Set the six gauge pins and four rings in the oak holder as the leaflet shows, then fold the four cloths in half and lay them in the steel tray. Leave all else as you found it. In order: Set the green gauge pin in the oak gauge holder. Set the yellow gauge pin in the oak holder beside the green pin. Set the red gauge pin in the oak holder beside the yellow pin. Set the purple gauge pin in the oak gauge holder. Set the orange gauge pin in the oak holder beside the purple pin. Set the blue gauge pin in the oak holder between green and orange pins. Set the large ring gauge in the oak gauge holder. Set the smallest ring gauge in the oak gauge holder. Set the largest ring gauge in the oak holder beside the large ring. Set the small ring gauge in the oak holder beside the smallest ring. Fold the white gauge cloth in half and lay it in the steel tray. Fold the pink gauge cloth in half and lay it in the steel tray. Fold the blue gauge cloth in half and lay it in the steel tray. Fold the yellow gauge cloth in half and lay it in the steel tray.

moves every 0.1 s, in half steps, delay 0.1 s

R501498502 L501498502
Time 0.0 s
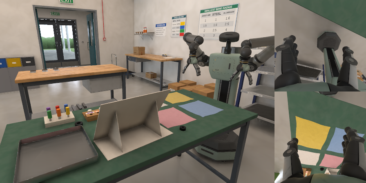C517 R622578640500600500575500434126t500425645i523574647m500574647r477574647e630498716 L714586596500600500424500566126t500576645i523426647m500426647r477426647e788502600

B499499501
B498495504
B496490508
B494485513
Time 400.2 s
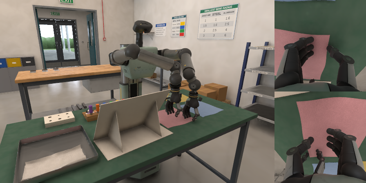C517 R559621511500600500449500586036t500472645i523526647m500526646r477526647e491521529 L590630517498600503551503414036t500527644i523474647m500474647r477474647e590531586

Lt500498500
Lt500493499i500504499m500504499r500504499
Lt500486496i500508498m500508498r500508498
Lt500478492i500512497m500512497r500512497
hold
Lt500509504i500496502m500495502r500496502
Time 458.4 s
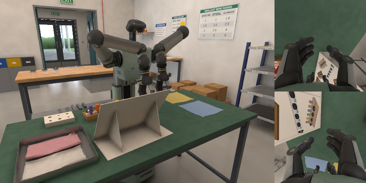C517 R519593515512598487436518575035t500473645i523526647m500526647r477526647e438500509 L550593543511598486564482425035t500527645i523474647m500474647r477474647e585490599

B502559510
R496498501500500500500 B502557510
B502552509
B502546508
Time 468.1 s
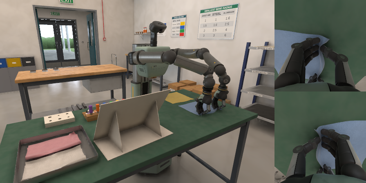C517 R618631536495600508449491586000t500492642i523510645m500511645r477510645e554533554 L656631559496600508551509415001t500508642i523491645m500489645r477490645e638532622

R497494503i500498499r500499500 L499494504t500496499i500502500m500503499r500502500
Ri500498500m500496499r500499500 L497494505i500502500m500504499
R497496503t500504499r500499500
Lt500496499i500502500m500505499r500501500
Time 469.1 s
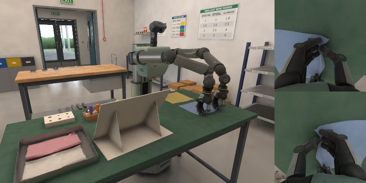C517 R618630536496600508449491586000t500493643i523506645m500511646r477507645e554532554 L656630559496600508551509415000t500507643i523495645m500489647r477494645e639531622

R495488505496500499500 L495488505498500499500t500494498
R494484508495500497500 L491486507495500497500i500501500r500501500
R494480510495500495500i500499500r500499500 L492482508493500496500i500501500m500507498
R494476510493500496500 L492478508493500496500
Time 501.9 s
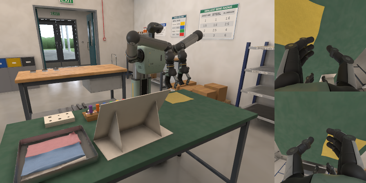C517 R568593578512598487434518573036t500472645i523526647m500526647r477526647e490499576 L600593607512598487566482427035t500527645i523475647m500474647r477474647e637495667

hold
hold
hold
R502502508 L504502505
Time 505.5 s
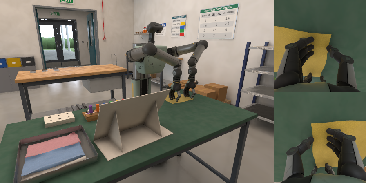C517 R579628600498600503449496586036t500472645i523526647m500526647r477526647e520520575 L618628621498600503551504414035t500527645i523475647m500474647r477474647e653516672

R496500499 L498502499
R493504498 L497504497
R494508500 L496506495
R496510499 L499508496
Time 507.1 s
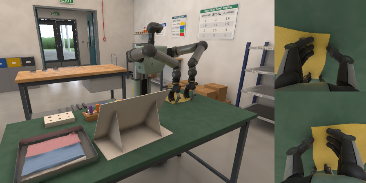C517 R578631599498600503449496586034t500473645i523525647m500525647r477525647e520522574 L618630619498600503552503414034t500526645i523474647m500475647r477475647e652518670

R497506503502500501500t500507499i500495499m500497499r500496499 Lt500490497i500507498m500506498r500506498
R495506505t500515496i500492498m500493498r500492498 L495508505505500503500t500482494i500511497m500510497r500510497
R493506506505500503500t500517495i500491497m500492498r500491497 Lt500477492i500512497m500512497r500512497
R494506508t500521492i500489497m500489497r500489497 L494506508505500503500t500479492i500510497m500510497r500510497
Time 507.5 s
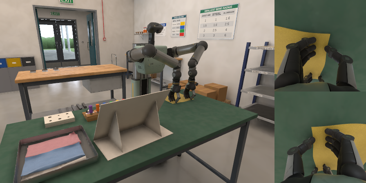C517 R578631599497600504449495586024t500479643i523520646m500521645r477519646e520523574 L617631619498600505551505414017t500517642i523482645m500482645r477482645e652519670

R497504505505500503500t500517494i500490498m500490498r500491498 Lt500487495i500509498m500508498r500508498
R499502502t500510497 L499502502502500501500t500496500i500506499m500504500r500504500
R498502501502500501500t500502501m500496500r500497500 Lt500502503i500503501m500502501r500501502
R498502501t500498502i500497500m500498500r500499501 L499502502501500502500t500505504i500499502m500501501r500498502
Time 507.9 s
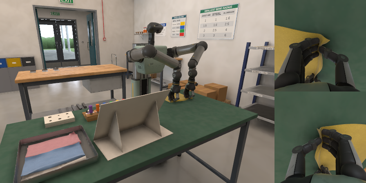C517 R578632600495600507449492586000t500495638i523512644m500513644r477510643e520524574 L617631620496600507551508415000t500504638i523490643m500488644r477491643e651519669

Rt500496503i500498501m500499501r500501502 L499502502502500501500t500506504m500500501
R498502501502500499500t500495503i500500501m500500501r500502501 L499502502502500501500t500506503i500497501m500499501r500497501
Rt500492504i500502502m500503502r500505502 Lt500508503i500495502m500497502r500495502
R498502501500500500500t500490504i500504502m500504502r500506502 L499504502t500509504i500494503m500495502r500494503
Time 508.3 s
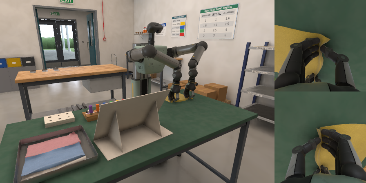C517 R577632600495600508449490586003t500491641i523512645m500512645r477510645e520524574 L617631620495600508551509415002t500509641i523490644m500488644r477490644e651519669

Rt500490504i500505502m500505502r500505502 Lt500510504r500494502
Rt500489504i500506502r500505501 Lt500511504i500494502m500494502r500493502
Rt500488504m500505501r500504501 Lt500512504i500493502m500495502r500493502
Rt500487504i500505502m500504501r500504501 L499506502t500513505
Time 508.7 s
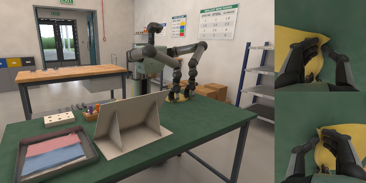C517 R577631600495600508449490586008t500489642i523514646m500515646r477515646e520524574 L617631621495600508551509415008t500511642i523487645m500485646r477486646e651519669

Rt500486505i500505502r500501501 Lt500514505i500494502m500496502r500495502
Rt500486505m500502501 Lt500515505i500495502
Rt500485505m500500501r500499500 Lt500515505
Rt500484505i500504501m500499500 Lt500516505m500497501
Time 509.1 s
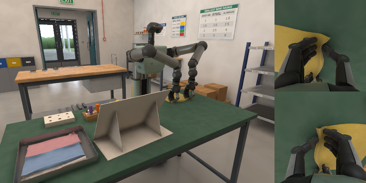C517 R577631601495600508449490586014t500487643i523517647m500518647r477517647e520524574 L617630621495600508551509415012t500513643i523483647m500483647r477482647e651519669

Rt500490504i500501500m500497499r500498499 Lt500511505i500499501m500500501r500500501
Rt500495502i500499499 L500508500t500506503i500501500m500501500r500501500
R501506498t500500501i500497499m500497499r500497499 L500506500t500500501i500503499m500504499r500503499
R500504500t500503500i500495499m500496499r500496499 L501506502t500496499i500505498m500506498r500506498
Rt500503499i500495499m500496499 L499506502t500495499i500506498m500506498r500506498
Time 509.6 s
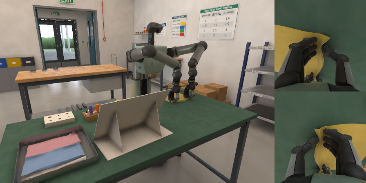C517 R577631600495600508449491586009t500488643i523517646m500515646r477515646e520524574 L617630621495600508551509415010t500512643i523483647m500485647r477483647e651519669

R497502505t500504499i500495499m500496499r500497499 L497504505t500496499
R495502505t500504499i500495499m500497499r500497499 L496504507t500495499i500504499m500504499r500504499
Rm500497499 L496502507m500504499
Rt500503499i500496499r500497499 Lt500496499i500503500m500504499
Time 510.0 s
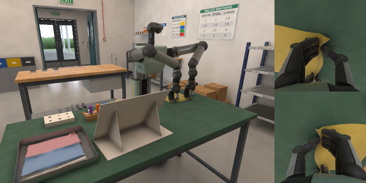C517 R577632601495600508449490586001t500492642i523513646m500511645r477511645e520524574 L616631621495600508551509415001t500508642i523489645m500489646r477489645e652519669

R498500501r500498500 Lr500502500
R498498501 L499500502t500496499i500502500
R500496500m500497499 L499498502r500502500
R500494500i500498500m500497500r500499500 L499496502m500504499
Rt500503500i500498500 Li500502500m500505499
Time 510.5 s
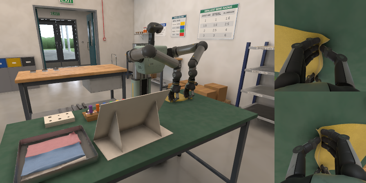C517 R577631601495600508449490586000t500493642i523510645m500511645r477509645e520523574 L616631621495600508551509415000t500507643i523491645m500489646r477492645e652519670

R497496503t500503499 L499496502t500496499r500501500
Rm500497499r500499500 Lt500495498
Rt500504499i500499500m500496499r500498500 Li500501500r500502500
Ri500499500 Li500501500m500506499
hold
Ri500498500m500495499 Lt500495498i500501500m500506498
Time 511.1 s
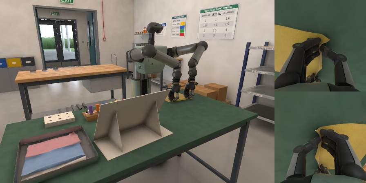C517 R577631601495600508449490586000t500493643i523508645m500511646r477507645e520523574 L616630621495600508551509415000t500507643i523493645m500489647r477493645e652519670

Rt500505498r500499500 Lt500494498m500507498
Rm500494498r500498500 L498498501i500501500
R500496500 L498496501r500502500
R500492500498500499500i500499500 L498494501498500499500i500501499
R501488502495500497500 L496490501496500499500t500494497i500502499m500508497r500502499
R501484502495500497500 L496484501495500497500
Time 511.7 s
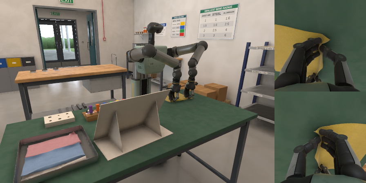C517 R577630601495600507449491586000t500493643i523506645m500511647r477506645e519523574 L616630621496600507551509415000t500506643i523494645m500489647r477494645e652518670

R501480502495500497500 L496482501495500495500i500501500e497484503
R501478502495500495500t500506498 L496480499495500495500e497482503
R500472500493500496500 L496474499493500496500e500484508
R500466500493500496500 L496468501493500496500e501480512
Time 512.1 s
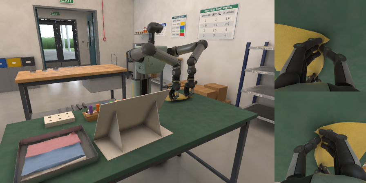C517 R578626601498600503449496586000t500493643i523506645m500511647r477506645e519520574 L616626621498600503551504414000t500506643i523496644m500489647r477496644e652515671

R498462501492500494500i500499500m500493498 L496462501493500496500
R498454501490500494500r500498500 L496454501490500494500
R498452501490500494500 L496452501490500494500
R499456502490500494500t500506497r500498499e493464510 L496454501492500494500
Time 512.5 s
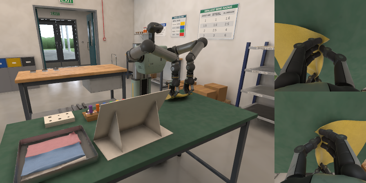C517 R578618600502600497449504586000t500494643i523505645m500511647r477506645e516514575 L615618621502600497552496414000t500506643i523496644m500489647r477496644e652510675

R498466501493500496500i500499499m500492497 L498464501493500496500
R500476500495500497500 L498474501495500497500
R500486500 L498488501
Rm500492498 L498494501
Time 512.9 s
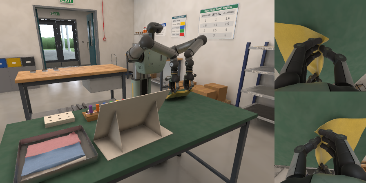C517 R578610600505599491449510586000t500493643i523504645m500511647r477504645e515508577 L615610621505599491551490415000t500506643i523496644m500489647r477496644e652505679

hold
hold
hold
R499492502498500501500 L498492501498500499500
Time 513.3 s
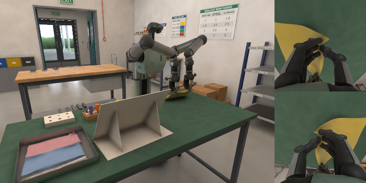C517 R578609600505599491449510586000t500493643i523504644m500511647r477504645e515507577 L615609620505599491551490415000t500506643i523496644m500489647r477496644e652505679

R498484501498500499500 L498484501
R498472501497500497500 L498472501498500499500
R498460499497500497500 L498460499497500497500
R499450496495500497500 L498450499495500495500e490468515
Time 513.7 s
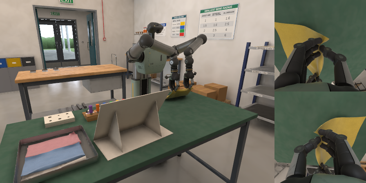C517 R578605600507599489449512585000t500493643i523504644m500511647r477504645e514505578 L615605620506599490551488415000t500506643i523496644m500489647r477496644e652503680

R498444494493498498500 L498444499493500496500
R499440496493498496500e482458517 L497440497495498495500
R499440496495500495500e478444527 L497440497495498495500
R498440494495500495500e478448527 L496440495493500496500
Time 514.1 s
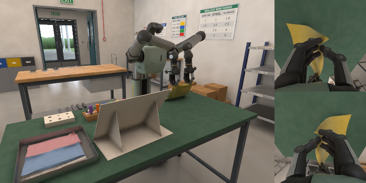C517 R579591598510598484449518584000t500493643i523504644m500511647r477504645e508494582 L615591619510598484551481416000t500506643i523496644m500489647r477496644e649494685

R498444492493498496500e480464518 L499444496495500495500
R500452492495498495500 L498450494495498495500
R500458492495498497500 L496458493495498495500
R498464486495500497500 L497466490
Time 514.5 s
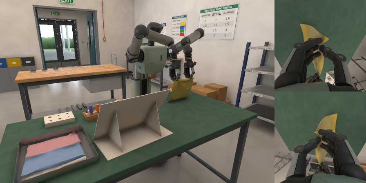C517 R579581596513597481449523583000t500493643i523504644m500511647r477504645e505488585 L615581618513597480551476417000t500506643i523496644m500489647r477496644e647490688

R498470484495498495500 L497470488497498497500
R498472480 L495470483495498497500
R497472474495498497500 L494470477495498495500
R495472468495498497500 L492474473495496495500
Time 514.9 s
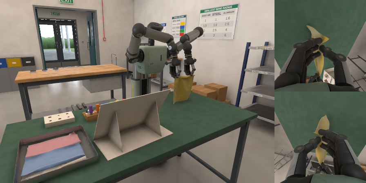C517 R579575592515596478448527581000t500493643i523504644m500511647r477504645e501486586 L614574614516596478552473419000t500506643i523496644m500489647r477496644e645486688

R496472464495496497500 L491474469495496497500
R495474460495496497500 L490472465495496497500
R494474458495496495500 L492474465495496497500
R496474457495496495500e478496502 L492476463495496497500e474486480
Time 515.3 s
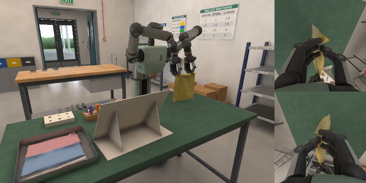C517 R578569583518595475447531579000t500493643i523504644m500511647r477504645e496485586 L613569607519595475553469421000t500506643i523496644m500489647r477496644e640484685

R495476460495496497500 L492476463495496497500e467480484
R495478460496496499500 L492478465495496497500e463476486
R496480462496496499500 L493480467495498497500e467484484
R496484464495498497500 L494482471496498499500e476494482
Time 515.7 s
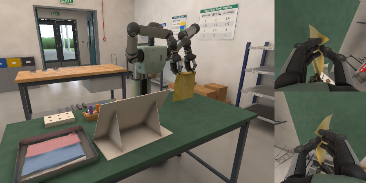C517 R577564574521594473445534576000t500493643i523504644m500511647r477504645e491484586 L611564598521594472555465424000t500506643i523496644m500489647r477496644e633480681

R497486468495498497500 L494484472496496499500
R499486473496498499500 L495486476
R497488480 L495490483496498499500
R498492486498498499500 L497492488
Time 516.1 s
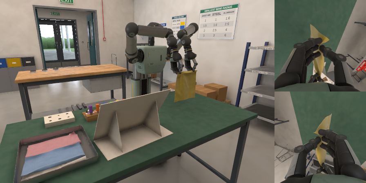C517 R577561566522593470444537574000t500493643i523504644m500511647r477504645e488485586 L610561592522593471556463426000t500506643i523496644m500489647r477496644e628478678

R498494492 L498494492
hold
R501498502
hold
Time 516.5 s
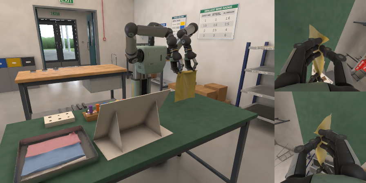C517 R576560564523593470444538573000t500493643i523504644m500511647r477504645e487485585 L610560590523593470557462427000t500506643i523496644m500489647r477496644e627478676

hold
hold
R499498502
hold
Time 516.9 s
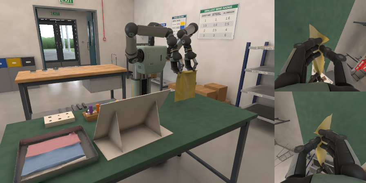C517 R577561564523593470444538573000t500493643i523504644m500511647r477504645e487485585 L610560590523593470557462427000t500506643i523496644m500489647r477496644e627478676

hold
hold
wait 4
B500499500
B500495500
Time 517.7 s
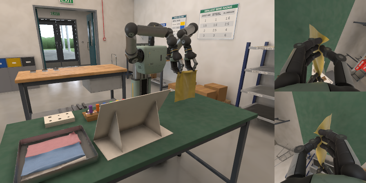C517 R577560564523593470444538573000t500493643i523504644m500511647r477504645e487485585 L610560590523593470557462427000t500506643i523496644m500489647r477496644e627478676

B500490499
B500485499
B500480499
B500475499
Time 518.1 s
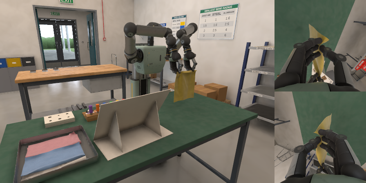C517 R574560562523593470444538573000t500493643i523504644m500511647r477504645e484485583 L607560588522593470556462427000t500506643i523496644m500489647r477496644e624478674

B500471498
B500466497
B500462498
B500458498
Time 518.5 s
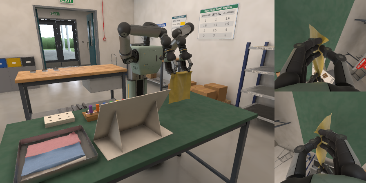C517 R562560555523593470444538574000t500493643i523504644m500511647r477504645e472485576 L596561580522593469556462426000t500506643i523496644m500489647r477496644e613478666

B500454497
L499498502 B500449496
B500445496
B499443497
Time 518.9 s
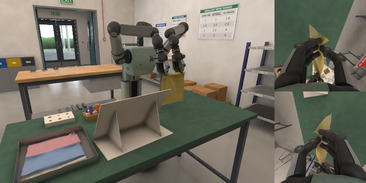C517 R544560543522593469445538574000t500493643i523504644m500511647r477504645e454485565 L578561568522593469555462426000t500506643i523496644m500489647r477496644e596478654

B499441497
B500437496
B500435495
B500434496
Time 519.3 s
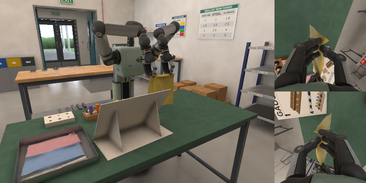C517 R520560528522593469446538575000t500493643i523504644m500511647r477504645e431485551 L554560553522593469555462425000t500506643i523496644m500489647r477496644e574478638

L499500502 B500431496
B500430496
B499430495
L499498502 B499429495
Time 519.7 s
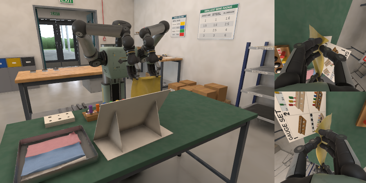C517 R493561511522593469447538576000t500493643i523504644m500511647r477504645e404485535 L527561535521593469554462424000t500506643i523496644m500489647r477496644e548478621

B500429496
B500429496
B500428495
B500428495
